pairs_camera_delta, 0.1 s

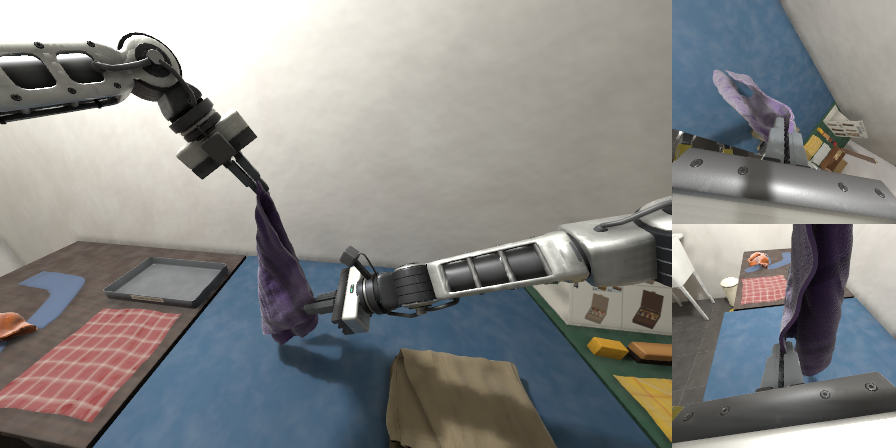R -48 165 452, -84 32 44, 17 -61 77, 3. L -143 -69 419, 47 62 63, 78 -62 3, 3. Base. Head -2 28. Camera 1385, 0 -88 -47

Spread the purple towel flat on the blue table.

R: position x=+18 y=-7 z=-1 rotation rx=+1.7 ry=+4.8 rz=-4.2 grip=-3 | L: position x=-4 y=+5 z=+5 rotation rx=+0.9 ry=-5.3 rz=-2.9 grip=-3
